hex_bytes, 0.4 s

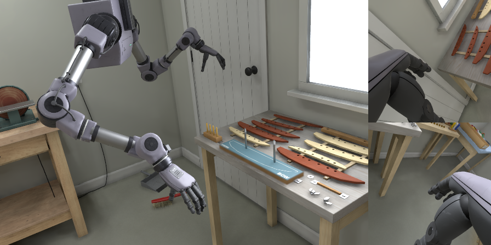R -69 604 846, -2 100 1, 87 2 -49, 96, tips 15 -12 123, 26 105 124, 5 106 125, -16 106 122, -40 102 103. L 117 368 1733, 1 100 0, -100 1 4, 96, tips 15 12 123, 26 -105 124, 5 -106 125, -16 -106 122, -39 -100 104. Base. Camera 661, -5 36 93, 99 13 0

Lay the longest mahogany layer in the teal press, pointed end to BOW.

8008008008008008000008008008008008008008008008008008008008008008008008008008008008000008008008008008008008008008008008008008008008008353CAB42
